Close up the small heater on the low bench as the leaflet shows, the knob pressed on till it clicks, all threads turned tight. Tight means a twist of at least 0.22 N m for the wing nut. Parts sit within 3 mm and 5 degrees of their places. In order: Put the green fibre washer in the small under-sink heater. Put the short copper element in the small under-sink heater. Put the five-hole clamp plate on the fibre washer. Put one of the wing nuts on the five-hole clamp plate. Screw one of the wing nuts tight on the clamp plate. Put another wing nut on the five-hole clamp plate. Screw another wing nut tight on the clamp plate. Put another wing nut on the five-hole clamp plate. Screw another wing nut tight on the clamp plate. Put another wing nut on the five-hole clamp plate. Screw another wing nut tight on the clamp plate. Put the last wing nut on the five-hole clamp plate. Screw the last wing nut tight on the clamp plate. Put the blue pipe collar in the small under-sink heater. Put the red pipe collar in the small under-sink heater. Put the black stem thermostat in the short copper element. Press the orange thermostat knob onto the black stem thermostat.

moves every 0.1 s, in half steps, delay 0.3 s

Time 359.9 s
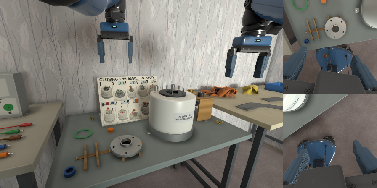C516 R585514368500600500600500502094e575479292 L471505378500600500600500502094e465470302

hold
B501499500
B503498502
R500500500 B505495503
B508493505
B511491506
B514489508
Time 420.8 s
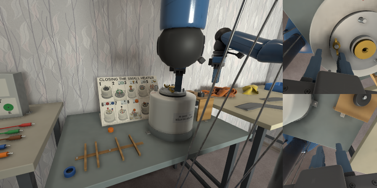C516 R596530428500600500560500580026e620491355 L539536401500600500528500596035e515493325

L443500503500490500500
L447500514500490500500
L460500519499490502500
L486500534499490502500
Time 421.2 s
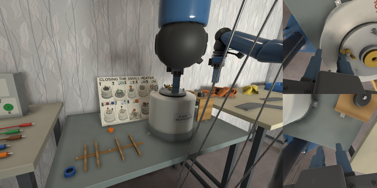C516 R596530428500600500560500580026e620491355 L533536397501600500522500597034e514492321

L509500550500490500500
L529498539502490501500
L544498511502490501500
L556500494500492500500
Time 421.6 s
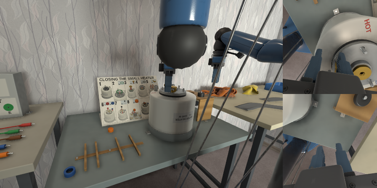C516 R595530428500600500560500580026e620491355 L527537403501600499515501599034e515492324

L558498490500492500500
L537498482500490500500
L514500471501490498500
L499502465501490498500
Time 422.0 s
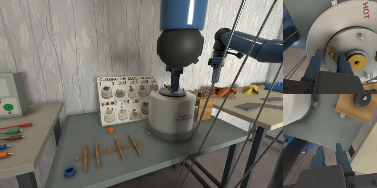C516 R595530428500600500560500580026e620491355 L537537405500600500508500600034e516492329

L489502462498490499500
L467500473498490499500
L444500490500490500500
L443500501499490502500
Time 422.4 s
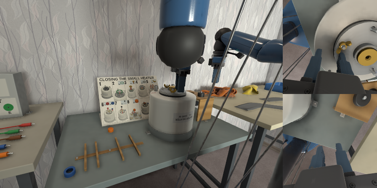C516 R596530429500600500560500580026e620491355 L540536400500600501500499600035e515493325

L458500507499490502500
L480500528500490500500
L497500551500490500500
L519498545500490500500
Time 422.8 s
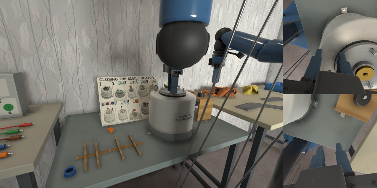C516 R596530428500600500560500580026e620491355 L529537398500600500492500600034e514492320

L540498522502490501479
L545500506
L537500500
L511498501
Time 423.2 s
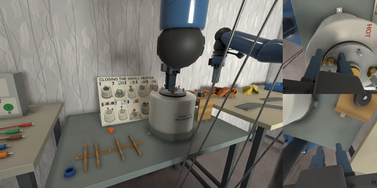C516 R595530428500600500560500580026e620491355 L531537405500600500484500599034e516493328

L485498507
L479500505
hold
hold
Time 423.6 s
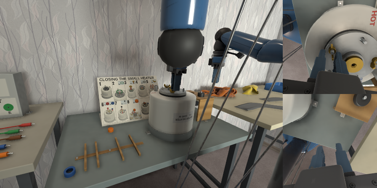C516 R596530428500600500560500580026e620491355 L535536407500600500483500599013e516492330

L500500500
hold
hold
hold
hold
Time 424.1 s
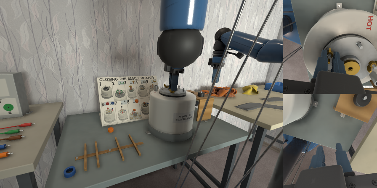C516 R596530428500600500560500580026e620491355 L534537407500600500483500599013e516492330

L500500500500514500500
L500500500500532500500
L500500500500550500500
L500498500500562500500
